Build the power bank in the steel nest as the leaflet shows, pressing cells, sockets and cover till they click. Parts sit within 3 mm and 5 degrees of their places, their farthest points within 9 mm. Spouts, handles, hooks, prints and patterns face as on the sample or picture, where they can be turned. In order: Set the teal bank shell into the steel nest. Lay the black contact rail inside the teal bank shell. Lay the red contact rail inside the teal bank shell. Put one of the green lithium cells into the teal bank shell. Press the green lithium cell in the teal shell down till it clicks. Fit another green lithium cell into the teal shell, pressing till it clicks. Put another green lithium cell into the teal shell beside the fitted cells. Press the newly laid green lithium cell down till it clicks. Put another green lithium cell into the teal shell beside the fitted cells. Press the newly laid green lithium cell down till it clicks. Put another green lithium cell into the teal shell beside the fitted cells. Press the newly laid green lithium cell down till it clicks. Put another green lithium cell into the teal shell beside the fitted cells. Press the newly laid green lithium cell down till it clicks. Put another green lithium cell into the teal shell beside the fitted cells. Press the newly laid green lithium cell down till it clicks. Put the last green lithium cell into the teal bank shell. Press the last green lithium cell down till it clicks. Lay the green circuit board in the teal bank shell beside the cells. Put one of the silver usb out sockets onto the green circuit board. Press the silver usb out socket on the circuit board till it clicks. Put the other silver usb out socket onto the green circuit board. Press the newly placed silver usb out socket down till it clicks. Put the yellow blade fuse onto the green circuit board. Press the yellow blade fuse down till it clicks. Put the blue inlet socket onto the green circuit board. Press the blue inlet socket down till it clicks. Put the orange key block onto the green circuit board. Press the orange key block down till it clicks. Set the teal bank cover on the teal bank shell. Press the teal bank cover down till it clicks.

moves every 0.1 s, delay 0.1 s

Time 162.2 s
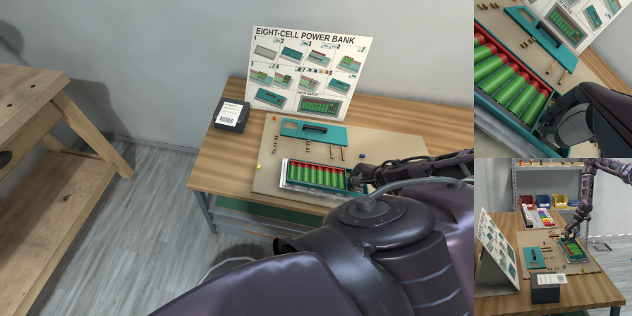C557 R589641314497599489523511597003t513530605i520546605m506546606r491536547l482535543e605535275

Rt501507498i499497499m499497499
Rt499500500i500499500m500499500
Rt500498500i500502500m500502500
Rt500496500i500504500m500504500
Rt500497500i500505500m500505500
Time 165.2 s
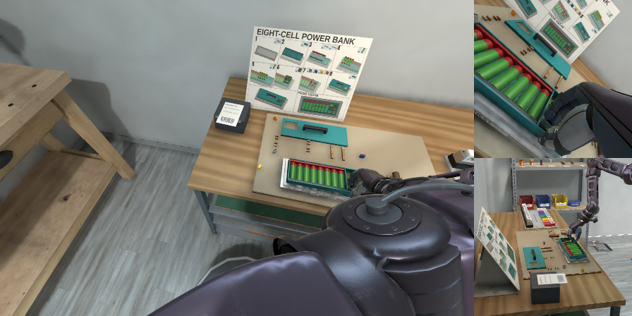C557 R589640312500600504522496597016t513523604i520552603m505552603r492533555l482533550e609538272

Ri500506503m500506504
Rm500507504
Ri500507503m500508504
R503510498t500504499i500504502m500503502
R503502499t501513496i500499500m500498500r500501499l500500499
R500493507496498501500t502523492i499493498m500492497r500500497l501500498
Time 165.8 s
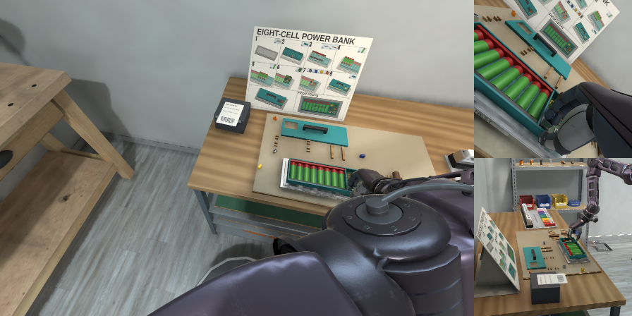C557 R588640311500600503522497598016t513525604i520554604m505553604r492533555l482533550e608537271

R494484522497494500500t503525489i498489496m500489495
R488481538499490500500t503521490i499491497r500500498l501500498
R484487553501487499500t502497501i501506503m500507504r500500502l500500501
R481497563501485500500t506503500r500500502
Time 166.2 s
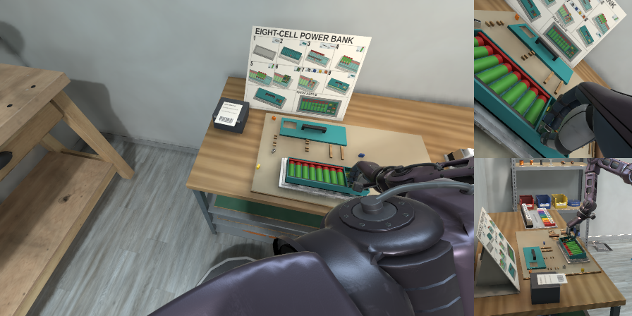C557 R586635317500600499515501599010t508521605i518544601m505544600r492533553l483533548e606533272

R481502561500485500500t501491503
R479499554500484500500r500500501l500500501
R474497549501483500500
R466498544501481500500
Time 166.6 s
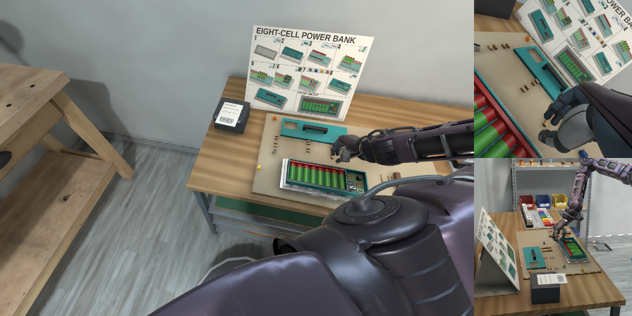C557 R579635339500600499495501600015t513525605i520553605m505553605r492533555l482532549e603537282

R458499538501479500500
R451499526501479500500
R446499514501479500500
R443499503501480500500
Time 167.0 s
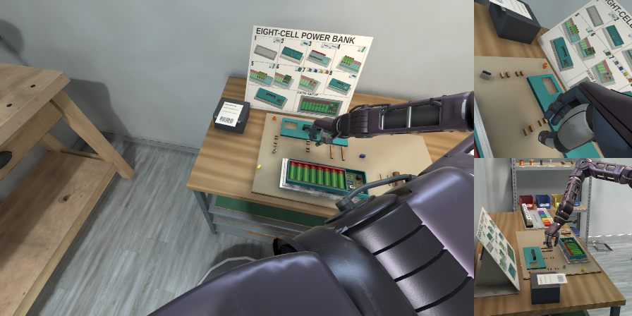C557 R564635354500600499468501595016t513525605i520553605m505553605r492533555l482532550e599544292

R442499496501481500500
R447503493500483500500e498555496
R455510494500485500500
R468517495500489501500
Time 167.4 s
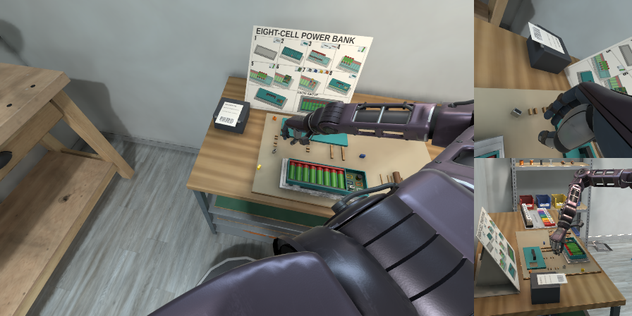C557 R542635354500600500445500584016t513525605i520553605m505553605r492533555l482532550e599561294

R481519498
R493515499501498500500
R499508499
hold
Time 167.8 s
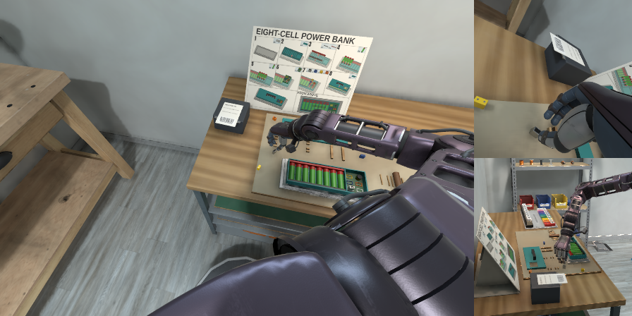C557 R534643352500600500437500578016t513525605i520553605m505553605r492533555l482532550e596576292

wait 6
R499500499
hold
hold
R499505499
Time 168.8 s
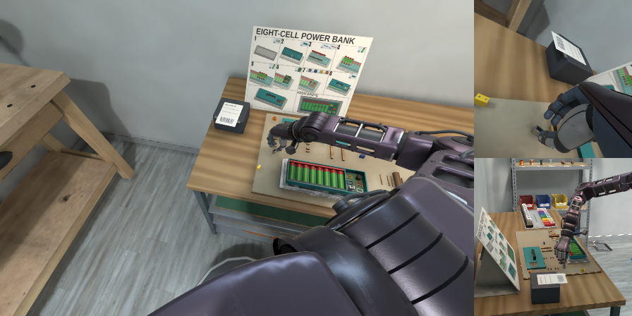C557 R534643352500600500437500578016t513525605i520553605m505553605r492533555l482532550e596576292

R499510499500499500500
R499513499
R499511499
hold
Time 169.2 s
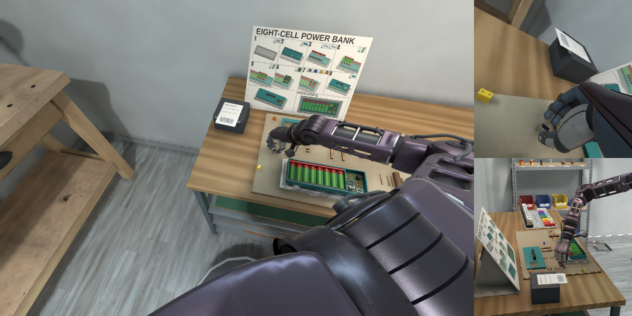C557 R534647352500600500436500577016t513525605i520553605m505553605r492533555l482532550e595578292

R499502499
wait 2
Rt500506500i500495500m500495500
R499500500
Rt500506500i500495500m500495500
